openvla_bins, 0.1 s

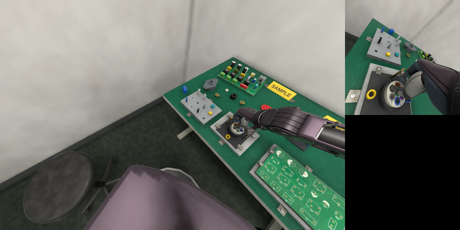R 276 35 497, 1 54 84, -12 -84 54, 8, tips 13 24 104, 13 53 106, 6 37 59, -8 34 53, -18 33 48. Base. Camera 1255, 0 -54 -84

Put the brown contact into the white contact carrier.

128 125 123 128 128 128 35 128 128 128 128 128 128 128 128 128 128 128 128 128 128 128 128 128 128
